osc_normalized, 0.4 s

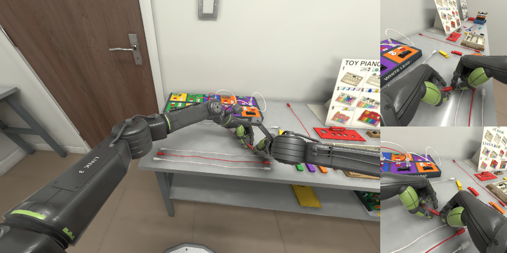R 493 -217 15, 28 29 -92, 73 -68 1, 0, tips 15 44 124, 17 53 126, 6 44 68, -10 41 61, -21 40 55. L 519 -195 14, -49 -42 -76, -68 73 3, 7, tips 15 -31 124, 15 -62 125, 6 -44 74, -10 -40 66, -22 -39 60. Base. Head 6 42. Camera 104 7 466, 74 8 -67, 10 -100 0

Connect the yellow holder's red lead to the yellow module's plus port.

[0.004, 0.001, -0.002, 0.000, 0.000, 0.000, 1.00, 0.000, 0.000, 0.000, 0.000, 0.000, 0.000, 0.000, 0.000, 0.000, 0.000, 0.000, 0.000, 0.000, 0.000, 0.000, 0.006, 0.006, 0.000, 0.000, 0.000, 0.000, 1.00, 0.001, -0.019, 0.000, 0.008, 0.035, 0.004, 0.000, 0.000, 0.000, 0.000, 0.000, 0.000, 0.000, 0.000, 0.000, 0.000, 0.000, 0.000, 0.000, 0.000]
